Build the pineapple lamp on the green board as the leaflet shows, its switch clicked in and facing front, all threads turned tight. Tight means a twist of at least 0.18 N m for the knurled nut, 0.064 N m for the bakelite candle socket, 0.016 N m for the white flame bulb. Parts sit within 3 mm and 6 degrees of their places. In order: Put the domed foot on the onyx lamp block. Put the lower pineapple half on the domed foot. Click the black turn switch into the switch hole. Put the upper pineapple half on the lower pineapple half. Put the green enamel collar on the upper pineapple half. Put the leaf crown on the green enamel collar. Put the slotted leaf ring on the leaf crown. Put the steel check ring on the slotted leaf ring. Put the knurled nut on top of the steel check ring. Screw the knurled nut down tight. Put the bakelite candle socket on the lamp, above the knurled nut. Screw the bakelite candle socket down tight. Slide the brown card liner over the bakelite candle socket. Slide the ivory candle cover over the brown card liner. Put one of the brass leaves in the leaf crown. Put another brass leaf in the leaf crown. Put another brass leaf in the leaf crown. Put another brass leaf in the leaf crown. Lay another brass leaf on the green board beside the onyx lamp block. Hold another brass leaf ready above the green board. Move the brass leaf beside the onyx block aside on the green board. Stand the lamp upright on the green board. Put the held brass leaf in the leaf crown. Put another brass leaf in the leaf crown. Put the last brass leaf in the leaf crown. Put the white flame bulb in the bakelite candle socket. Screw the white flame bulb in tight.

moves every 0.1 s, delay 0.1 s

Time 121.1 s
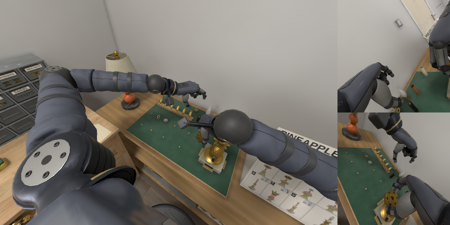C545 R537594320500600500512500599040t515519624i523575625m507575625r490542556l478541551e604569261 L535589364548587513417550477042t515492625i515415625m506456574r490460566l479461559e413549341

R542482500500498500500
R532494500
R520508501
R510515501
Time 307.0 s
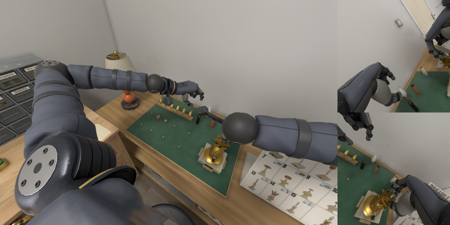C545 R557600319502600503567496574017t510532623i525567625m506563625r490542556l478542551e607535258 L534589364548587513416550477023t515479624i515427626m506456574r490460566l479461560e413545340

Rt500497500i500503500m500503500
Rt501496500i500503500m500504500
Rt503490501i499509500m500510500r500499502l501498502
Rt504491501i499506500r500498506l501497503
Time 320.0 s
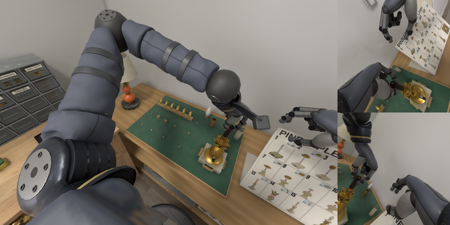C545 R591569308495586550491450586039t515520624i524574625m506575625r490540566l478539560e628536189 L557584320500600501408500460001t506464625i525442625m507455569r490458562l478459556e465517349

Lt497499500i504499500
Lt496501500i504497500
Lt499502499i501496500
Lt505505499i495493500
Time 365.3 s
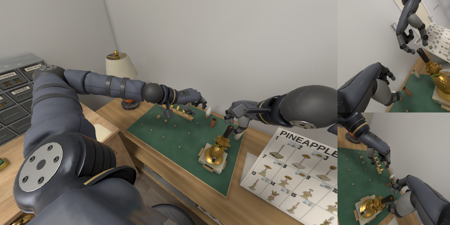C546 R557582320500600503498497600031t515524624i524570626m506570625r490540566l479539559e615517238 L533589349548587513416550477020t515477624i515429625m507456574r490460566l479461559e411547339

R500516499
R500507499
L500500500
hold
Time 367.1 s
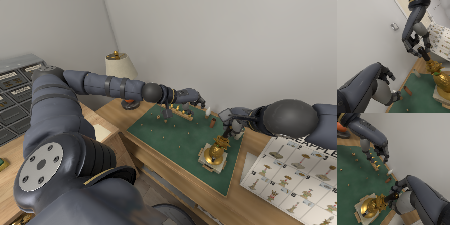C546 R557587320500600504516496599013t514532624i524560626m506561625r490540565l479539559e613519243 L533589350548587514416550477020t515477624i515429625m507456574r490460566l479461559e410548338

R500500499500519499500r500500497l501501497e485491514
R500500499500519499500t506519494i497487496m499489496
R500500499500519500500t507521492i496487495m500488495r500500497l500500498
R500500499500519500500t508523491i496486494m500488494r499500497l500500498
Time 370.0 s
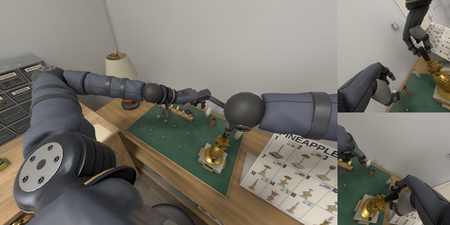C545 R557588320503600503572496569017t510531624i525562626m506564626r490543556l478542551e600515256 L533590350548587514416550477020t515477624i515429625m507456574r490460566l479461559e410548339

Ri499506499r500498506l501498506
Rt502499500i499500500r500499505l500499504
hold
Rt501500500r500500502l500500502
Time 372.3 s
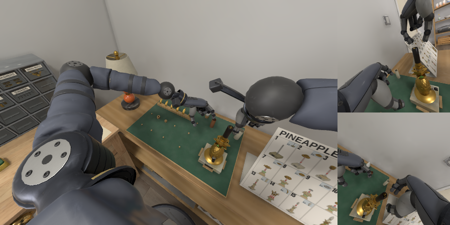C545 R560577316503600502567496574032t515523625i524570625m506570626r490540566l479539560e605511248 L542602344538588471408533480051t515498625i515408625m507456574r490460566l479461559e425548348

R521516479499471501500e538520456 L519524493471510508500e537534512
R523520477499469501500e536525452 L521524491470509508500e539539509
R520520477499469501500 L518525489471507508500e538543504
R517518479499471501500 L516524487472506508500e534544498
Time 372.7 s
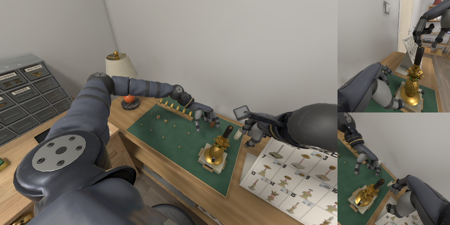C545 R568584308501600501533498594032t515523625i524570625m506570626r490540566l479539560e618518231 L548611340522572434403515483051t515498625i515408625m507456574r490460566l479461559e439562353

R515516482499476500500 L513525481479504506500e526541494
R515515484499481500500 L511525474487502504500e516536491
R512512487499488500500 L508522471493501502500e506529490
R508508490500494500500 L505517471
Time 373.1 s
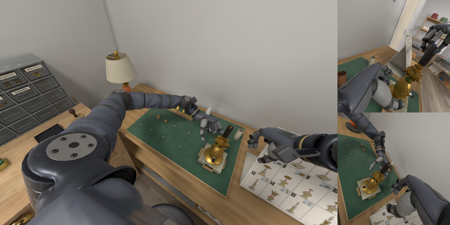C546 R575591300500600500496500600032t515523625i524570625m506570626r490540566l479539560e627527213 L554621331512549413401501487051t515498625i515408625m507456574r490460566l479461559e451580350

R503504495500498500500 L503511478
L501507487
L500504494
L500502497
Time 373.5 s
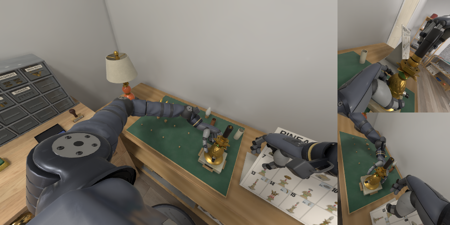C545 R577593297500600500491500600032t515523625i524570625m506570626r490540566l479539560e628530210 L556626322511547412401501487051t515498625i515408625m507456574r490460566l479461559e451585349

Lm499500501
hold
Lm499500502
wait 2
L500500498500500501500t500494500i500507500
Lt500489500i500512500m501500501
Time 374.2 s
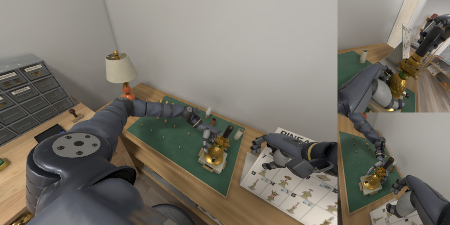C546 R577593297500600500491500600032t515523625i524570625m506570626r490540566l479539560e628530209 L556626322512547412401501487051t515498625i515408625m506457573r490460566l479461559e451585348

Lt500489500i500512500
Lt500490500i500511500
L500500498t500501500i500501500
R500500499 Lt501490499i501513499m500499500r500500498l500500499
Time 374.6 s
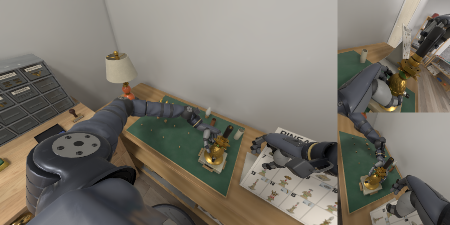C546 R577593297500600500491500600032t515523625i524570625m506570626r490540566l479539560e628530210 L556626322512547412401500487034t515487624i515418625m507456572r490460565l479461559e451585348

Lt502476496i503526495m500500497r500500497l500500497
Lt503467493i504535492
Lm500500497r500500497l501499497
L500500498500501500500t503466491i504536490m500500497r500500497
L500500498500504500500m500500497r500500497l501499498
L501499498500508500500m500500497r500500497l500500498
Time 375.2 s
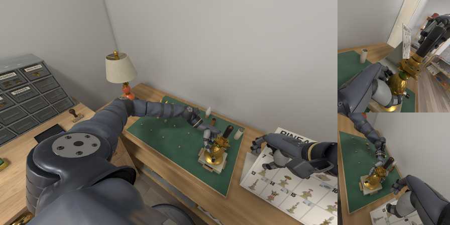C546 R577593297500600500491500600032t515523625i524570625m506570626r490540566l479539560e628530209 L557626322511547412401499488033t515486624i516419625m507457568r490460561l479460555e452585348

L502499498500510500500
L501499498500510500500m500500497r500499497l500500498
L500499498500507500500
Lt501464490i504534491m500499498l500499498
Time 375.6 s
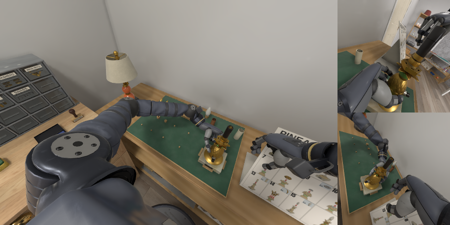C546 R577593297500600500491500600032t515523625i524570625m506570626r490540566l479539560e628530209 L557626322501547412400500499034t517487625i515420625m507457565r490459558l479460553e457586348

Lt500465491m500499498r499499498
hold
hold
L499499499500505501500m500499500r500498499
L499498500500506500500
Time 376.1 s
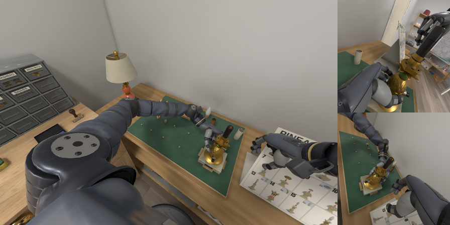C546 R577593297500600500491500600032t515523625i524570625m506570626r490540566l479539560e628530209 L557626322501547412400500499034t517487625i515420625m507456563r490458556l478459551e457586348

L499498499500505500500
Lt499466492i504533492
hold
hold
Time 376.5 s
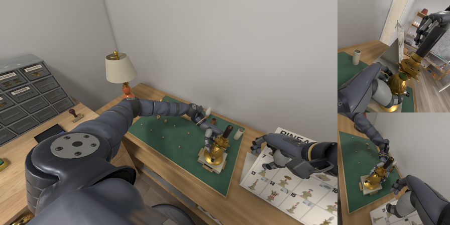C546 R577593297500600500491500600032t515523625i524570625m506570626r490540566l479539560e628530209 L557626322498547412400500502035t517487625i515420625m507455563r490457556l478459551e459586348

hold
L499499501
hold
Lt500466491i503535491
L498499501500496500500
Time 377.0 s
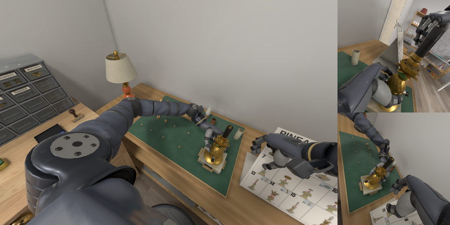C545 R577593297500600500491500600032t515523625i524570625m506570626r490540566l479539560e628530210 L556626322497547412400500503034t515487625i516420625m507455563r490457556l478459551e459586349

L497499501500492500500
L497500501501491500500
L498500502501493500500
L499501502500496500500
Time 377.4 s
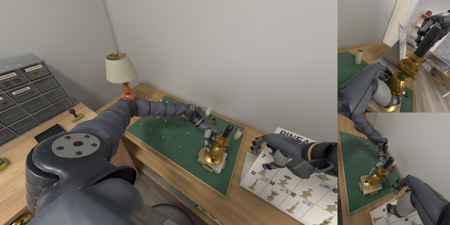C545 R577593297500600500491500600032t515523625i524570625m506570626r490540566l479539560e628530210 L556626321505547412400500494034t513486624i514419625m507455563r490457556l478459551e455586349

L499501502t504467492i505537490
hold
hold
L501502503500503500500t505464490i506541488
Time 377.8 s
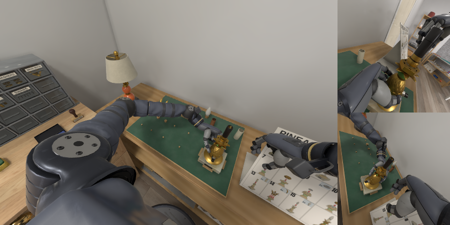C545 R577593297500600500491500600032t515523625i524570625m506570626r490540566l479539560e628530210 L556626322507547412400500492034t512485624i514419625m507455563r490457556l478459551e453586348

L502503505500508500500t505461488i506543486
L502502505501509500500
L502500503501508500500t502460488e516497502
L501498502500507499500
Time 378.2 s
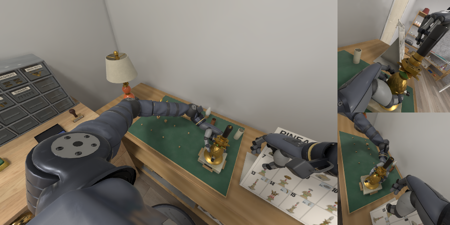C545 R577593297500600500491500600032t515523625i524570625m506570626r490540566l479539560e627530210 L556627322497547412400498503033t519486625i526421626m507455563r490457556l478459551e459586348

L500497502
L500497502500503498500
Lt500458487
hold
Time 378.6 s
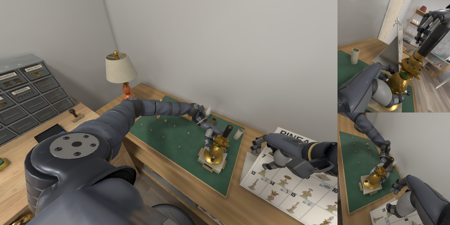C545 R577593297500600500491500600032t515523625i524570625m506570626r490540566l479539560e628530210 L557627322493547412400498507034t519487625i527421626m507455563r490457556l478459551e462586349

hold
L500500500500500500500
Lt501458487
hold
hold
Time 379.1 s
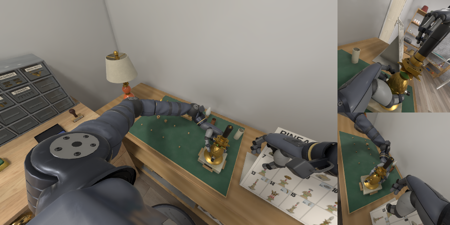C545 R577593297500600500491500600032t515523625i524570625m506570626r490540566l479539560e628530210 L557627322494547412400497505034t520487625i527421626m507455563r490457556l478459551e461586349

L500500500500500500500t502458486i493541485
hold
hold
Lt507458487i502540487l500499500
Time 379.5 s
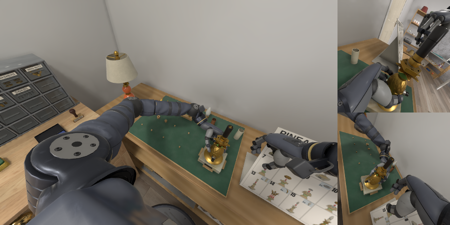C545 R577593297500600500491500600032t515523625i524570625m506570626r490540566l479539560e628530210 L557626322495547412400498505034t516487624i517421625m507455563r490457556l478459551e462585349

hold
hold
hold
hold
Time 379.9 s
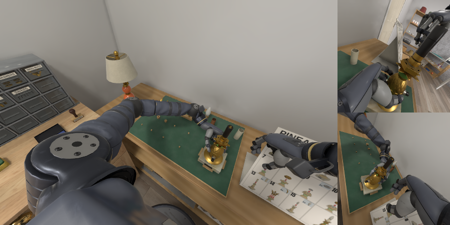C545 R577593297500600500491500600032t515523625i524570625m506570626r490540566l479539560e628530210 L557627322494546412400499506034t518487625i518421625m507455563r490457556l478458551e462586349

Lt503477496i500521496
Lt501500500i500500501
Lt500501500i500499500
Lt500502500i500498500
Lt499503500i500498500
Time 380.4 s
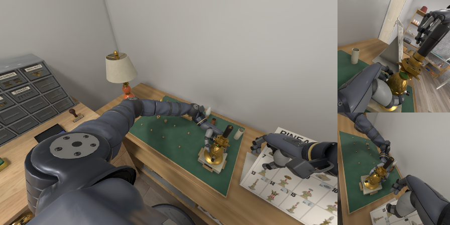C545 R577593297500600500491500600032t515523625i524570625m506570626r490540566l479539560e628530210 L557627322494546412400498505038t519489625i518418626m507455563r490457556l478458551e461586349

Lt498509499i499493500m500501503r500501502l500501501
Lt497511499i498487499m500501506r500504504l501502505
Lt498507500i498491500r500501505l500501503
Lt498502500i498498500m500500506r500501503l501502505
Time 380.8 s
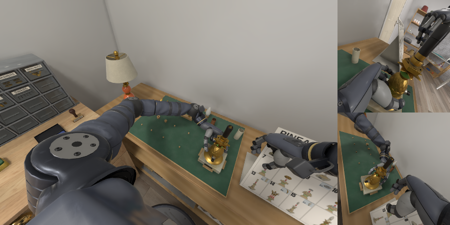C545 R577593297500600500491500600032t515523625i524570625m506570626r490540566l479539560e628530210 L557627322494547412400497505052t516499624i517408625m507456567r490459559l478459554e462586349

Lt499499500m500500505r500499504l501501504
L500498501500501499500t499498500m500501505
L500496503500503498500r500499503l500500502
L500495505500503498500r500500502
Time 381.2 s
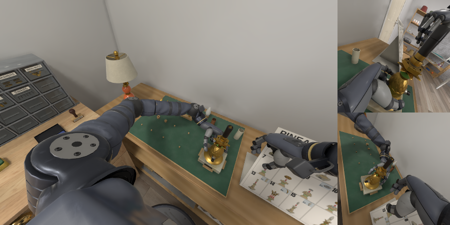C545 R577593297500600500491500600032t515523625i524570625m506570626r490540566l479539560e628530210 L557627323494547412400498506051t515498624i515408626m507456574r490459563l479461558e462586349

L500495506l500500501
L500497504r500501501
Lr500501501
L500500500
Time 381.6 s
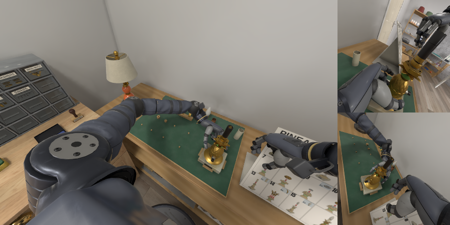C545 R577593297500600500491500600032t515523625i524570625m506570626r490540566l479539560e628530210 L557625325492547412400499508050t515498624i515408626m507457574r490460565l478461559e463585349

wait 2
R500502506t500498500i500503500m500503500 L500497507
R499504514 L501492515
R497507528500501500500 L502485526
R496511540500503500500 L500478535502499499500
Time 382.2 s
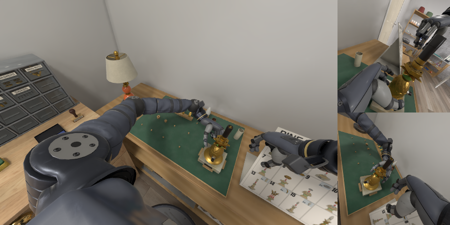C545 R577594300500600500491500600036t515521625i524572625m506572626r490540566l479539560e628530213 L557624328493547412400499508050t515498624i515408626m507457574r490460566l479461559e464584349

R495514549500504500500 L491467537508497495500
R494515555500505500500e484505553 L480457533515495491500e466470511
R493515557501506499500 L473451527522492488500
R493515558501507499500 L469450522527489487500
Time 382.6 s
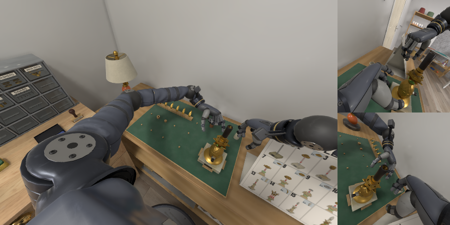C546 R575600320500600499497501600037t515521625i524573625m506573626r490540566l479539560e622532232 L553611342500557418400506504050t515498624i515408626m507457574r490460566l479461559e458576352

R494516558501507500500 L468451520529486487500
R495516558501507500500e471516546 L469451519530485487500
R495517557501507500500e467516544 L469452518530484488500
R495517556501507499500e463519542 L469453517529482489500
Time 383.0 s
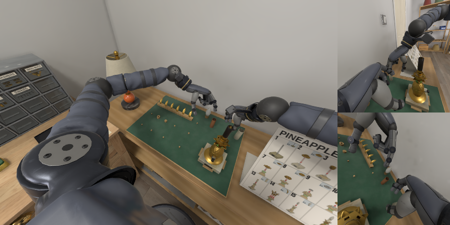C545 R573607345500600499507501600037t515521625i524573625m506573626r490540566l479539560e612538254 L541590353527583452404526491050t515498624i515408626m507457574r490460566l479461559e431562350

R495520552501506499500e461524539 L470455516528481490500
R495522546502504500500e465531530 L472457515525482492500
R498524533502502500500e473537520 L477463514518487494500
R500525518e484537510 L482470513511492497500
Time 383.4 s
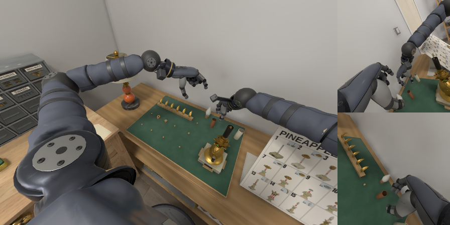C545 R570615368500600499515501599037t515521625i524573625m506573626r490540566l479539560e596549270 L529571363546589499413545481050t515498624i515408626m507457574r490460566l479461559e410553339

R502521508501501499500e492526502 L488480510505496499500
R502514502e496514502 L493488506
R501506500e499506501 L496494502
L499498500500500500500
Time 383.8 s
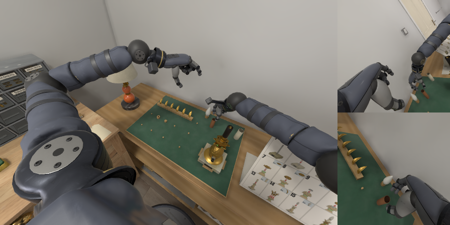C545 R570624373500600499516501599037t515521625i524573625m506573626r490540566l479539560e590560273 L523561368549586512416550479050t515498624i515408626m507457574r490460566l479461559e405551335

hold
hold
hold
hold
R499505500t500502500m500499500
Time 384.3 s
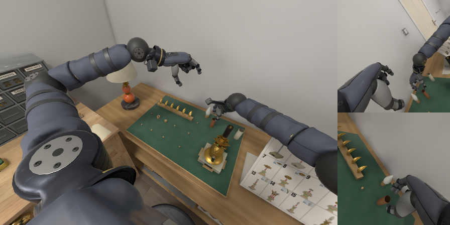C545 R570624373500600500516500599037t515521625i524573625m506573626r490540566l479539560e591560273 L523560368549586512416550479050t515498624i515408626m507457574r490460566l479461559e405551335

R498510500t500507499i500497500m500497499l500500499e498512498
R498516499500499500500t500502500l500499500e497519499
R499519499i500498500e496519499
R499516500t500498500e496516498
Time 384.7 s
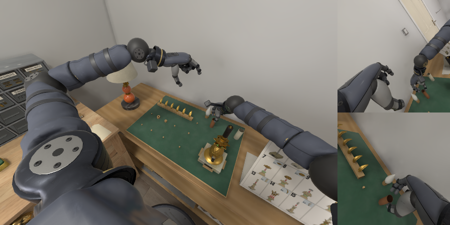C545 R569628373500600500515500599031t515525624i524571625m506571625r490540566l478539559e590565273 L523561368549586512416550479050t515498624i515408626m507457574r490460566l479461559e405551335

R499510500e497512499
hold
hold
hold
